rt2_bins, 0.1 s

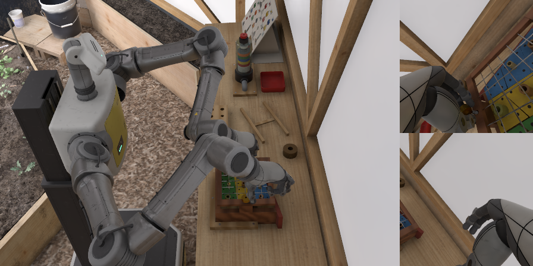R 612 -384 343, 0 0 -100, 94 34 0, 66, tips 12 10 134, 25 92 135, 7 92 135, -11 43 71. L 565 -48 140, -6 37 -93, -99 -17 -1, 12, tips 17 -38 133, 26 -65 134, 6 -66 135, -11 -46 60. Base. Camera 517 -1117 1268, -7 73 -69, 100 3 -7

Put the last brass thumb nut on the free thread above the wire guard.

0 128 128 128 128 128 128 93 128 128 128 128 128 128 128 128 128 128 128 128 128 128 128 128 128 128 216 128 128 128 127 127 128 128 128 128 128 128 128 128 128 128
